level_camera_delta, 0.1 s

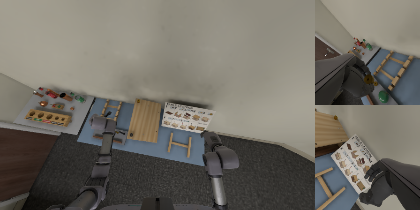R 305 720 55, 12 99 -6, -8 7 99, 40, tips 15 19 124, 23 74 125, 5 74 125, -11 40 66, -27 38 59. L -422 790 206, 0 100 0, 88 0 -48, 21, tips 15 -29 124, 22 -66 125, 5 -65 125, -12 -43 55, -28 -40 50. Base. Head 0 67. Camera 1074, 0 92 39, 100 0 0

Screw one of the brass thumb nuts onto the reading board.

R500500499500500500501t500500500i500500500m500500500r500500500l500500500 L499500499500500500486t504468486i499518494m500517492r500500500l500500500 B467500435 E501500
